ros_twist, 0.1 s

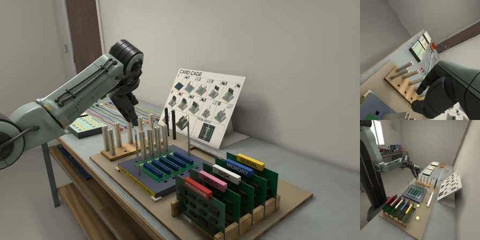R 523 228 175, 34 10 -94, -9 99 8, 8, tips 19 37 149, 21 74 150, 8 53 78, -13 49 71. Base. Camera 236 -585 447, 48 82 -32, 86 -51 -4

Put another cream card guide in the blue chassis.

twist: {linear: {x: -0.122, y: 0.177, z: -0.023}, angular: {x: 0.05, y: 0.00, z: 0.03}}
gripper: {position: 0.010}
thumb: {thumb_x: 0.000, thumb_y: 0.000, thumb_z: 0.000}
index: {index_x: 0.000, index_y: 0.000, index_z: 0.000}
middle: {middle_x: -0.005, middle_y: 0.004, middle_z: 0.024}
ring: {ring_x: 0.000, ring_y: -0.005, ring_z: 0.015}
cmd_vel: {linear: {x: 0.000, y: 0.000}, angular: {z: 0.00}}
